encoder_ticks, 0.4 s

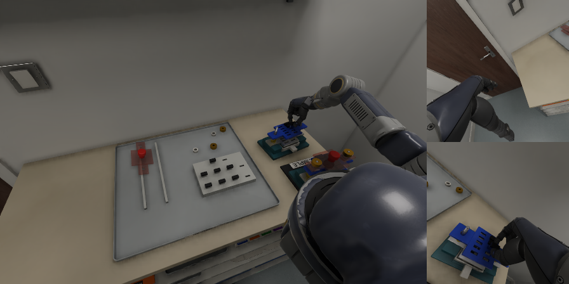R joints 94 80 -80 62 92 -58 -26, 425 -657 124, 3 -1 -100, 98 -19 3, 2, tips 15 35 124, 16 60 125, 6 45 63, -10 43 56, -22 42 51. L joints 94 88 -44 98 92 -99 4, 368 450 347, 0 0 -100, -100 0 0, 96, tips 15 12 123, 21 -106 124, 4 -106 125, -13 -107 122, -28 -104 102. Torso joints 602. Base. Head -34 44. Camera 100 -47 607, 59 -41 -70, -57 -83 0
3113,2953,1137,2754,3097,1386,1749,2,15,35,124,16,60,125,6,45,63,-10,43,56,-22,42,51,3115,3054,1551,3162,3099,919,2097,96,15,12,123,21,-106,124,4,-106,125,-13,-107,122,-28,-104,102,602,0,0,2048,1657,2549

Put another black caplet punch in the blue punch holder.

3157,3009,1115,2930,3065,1384,1928,10,15,30,123,16,64,125,6,44,67,-10,41,59,-21,40,55,3115,3054,1551,3163,3099,919,2097,96,15,12,123,21,-106,124,4,-106,125,-13,-107,122,-28,-104,102,602,0,0,2048,1657,2548
